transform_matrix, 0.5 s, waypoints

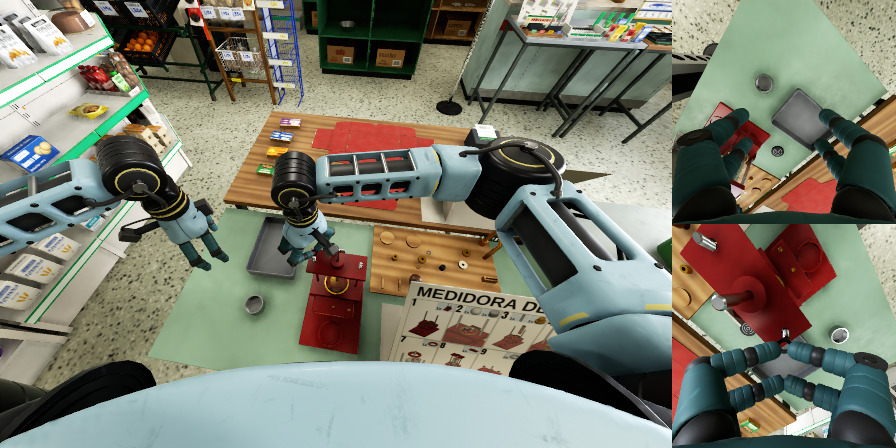R 362 57 262, 0 0 -100, -67 75 0, 5, tips 19 -10 110, 19 11 109, -19 6 108, -19 -7 108. L 359 270 296, 0 0 -100, 87 50 0, 72, tips 19 44 131, 19 -44 131, -19 -44 131, -19 44 131. Base. Camera 124 0 729, 55 -1 -84, -2 -100 0
right matrix: -0.746 -0.666 -0.004 0.362 -0.666 0.746 0.003 0.057 0.001 0.005 -1.000 0.262; gripper: 0.005; thumb: 0.019 -0.010 0.110; index: 0.019 0.011 0.109; middle: -0.019 0.006 0.108; ring: -0.019 -0.007 0.108
left matrix: -0.495 0.869 0.000 0.359 0.869 0.495 0.001 0.270 0.001 0.000 -1.000 0.296; gripper: 0.072; thumb: 0.019 0.044 0.131; index: 0.019 -0.044 0.131; middle: -0.019 -0.044 0.131; ring: -0.019 0.044 0.131
base: 0.000 0.000 0.000

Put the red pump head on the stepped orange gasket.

right matrix: -0.740 -0.672 -0.002 0.361 -0.672 0.740 -0.003 0.058 0.003 -0.001 -1.000 0.249; gripper: 0.000; thumb: 0.019 -0.006 0.107; index: 0.019 0.006 0.107; middle: -0.019 0.005 0.106; ring: -0.019 -0.005 0.106
left matrix: -0.495 0.869 0.001 0.359 0.869 0.495 -0.003 0.270 -0.003 -0.001 -1.000 0.296; index: 0.019 -0.043 0.131; middle: -0.019 -0.043 0.131
base: 0.000 0.000 -0.001
